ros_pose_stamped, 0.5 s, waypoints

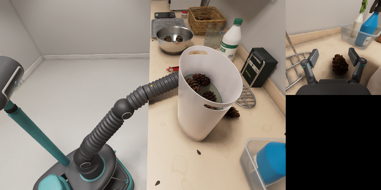R 678 -468 990, 1 -100 -10, -99 -2 14, 86. Camera 87 -548 1494, 45 54 -71, 74 -67 -5
pose: {position: {x: 0.6778, y: -0.4679, z: 0.9902}, orientation: {x: 0.562, y: -0.484, z: 0.443, w: 0.504}}
gripper: {position: 0.0862}

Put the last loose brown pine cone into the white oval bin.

pose: {position: {x: 0.6518, y: -0.4830, z: 0.9525}, orientation: {x: 0.544, y: -0.557, z: 0.410, w: 0.474}}
